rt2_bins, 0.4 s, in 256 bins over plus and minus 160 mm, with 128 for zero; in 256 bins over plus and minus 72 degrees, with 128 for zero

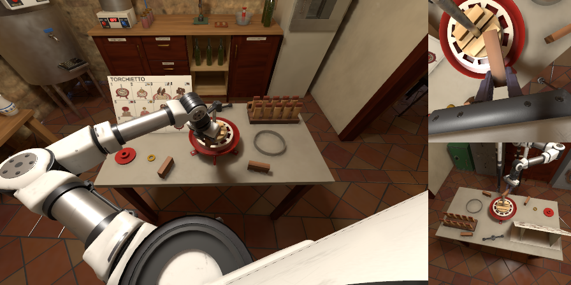R 667 -151 184, 22 -27 -94, -76 -65 1, 23. Base. Camera 242 -25 694, 60 -21 -77, -33 -95 0

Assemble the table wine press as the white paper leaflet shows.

0 166 77 130 128 127 171 255 128 128 128
